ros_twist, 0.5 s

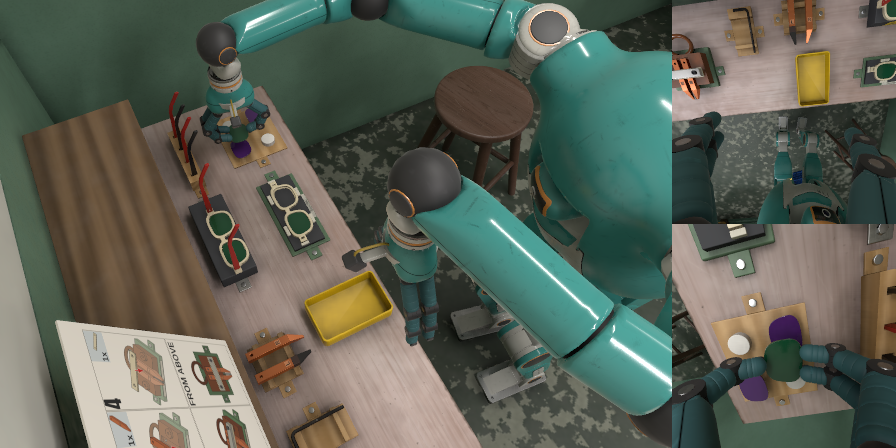R 633 -379 43, -1 -1 -100, 100 0 -1, 31, tips 0 -25 129, 12 23 130, -12 23 131. L 493 116 243, 0 0 -100, 0 -100 0, 126, tips 0 75 145, 12 -74 147, -12 -74 147. Base. Camera 677 396 934, -16 -49 -86, -95 31 0

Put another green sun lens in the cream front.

right_twist: {linear: {x: -0.070, y: 0.216, z: 0.006}, angular: {x: 0.00, y: 0.00, z: 0.22}}
right_gripper: {position: 0.016}
right_thumb: {thumb_x: 0.000, thumb_y: 0.000, thumb_z: 0.000}
right_index: {index_x: 0.000, index_y: 0.000, index_z: 0.000}
right_middle: {middle_x: 0.000, middle_y: 0.000, middle_z: 0.000}
left_twist: {linear: {x: 0.000, y: 0.000, z: 0.000}, angular: {x: 0.00, y: 0.00, z: 0.00}}
left_gripper: {position: 0.126}
left_thumb: {thumb_x: 0.000, thumb_y: 0.000, thumb_z: 0.000}
left_index: {index_x: 0.000, index_y: 0.000, index_z: 0.000}
left_middle: {middle_x: 0.000, middle_y: 0.000, middle_z: 0.000}
cmd_vel: {linear: {x: 0.000, y: 0.000}, angular: {z: 0.000}}
